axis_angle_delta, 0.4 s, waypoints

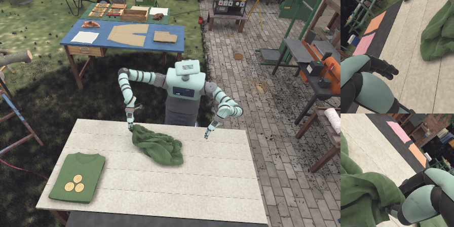R 633 -313 155, 14 3 -99, 97 17 14, 4, tips 15 34 103, 18 51 106, 4 50 105. L 615 247 223, -1 0 -100, -86 51 0, 78, tips 13 6 105, 18 -85 105, 4 -86 105. Base. Camera 1564 105 1372, -68 -10 -73, -19 98 4

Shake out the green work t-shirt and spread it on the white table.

right position: -0.1 -1.4 -2.7; rotation: 0.06 1.00 0.03 1.6; gripper: 0.0; thumb: 0.3 3.4 -2.2; index: -0.2 -2.9 -1.6; middle: 0.0 -1.4 -0.7
left position: 3.3 -4.0 -3.0; rotation: -0.03 -0.11 0.99 2.9; gripper: 6.7; thumb: 0.0 -1.1 0.2; index: 0.0 0.8 0.1; middle: 0.0 0.4 0.0
base: 0.0 0.0 0.0
